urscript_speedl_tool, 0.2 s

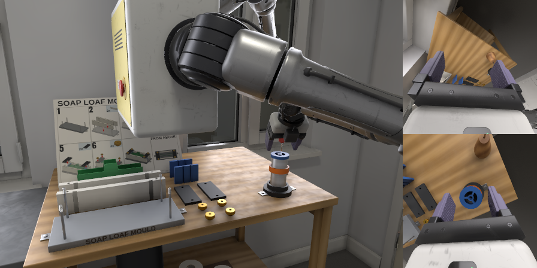R 238 230 806, -3 83 55, 100 0 5, 68. L 277 110 1179, 0 100 0, 68 0 -73, 94. Base. Camera 387, 0 24 97, 100 0 0

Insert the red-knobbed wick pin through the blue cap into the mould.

speedl(in_tool([0.086, 0.025, -0.012, 0.25, -0.42, -0.43]), a=5) # right
rq_move(131) # right
speedl(in_tool([0.000, 0.000, 0.000, 0.00, 0.00, 0.00]), a=5) # left
rq_move(0) # left
set_base([0.000, 0.000, 0.00])
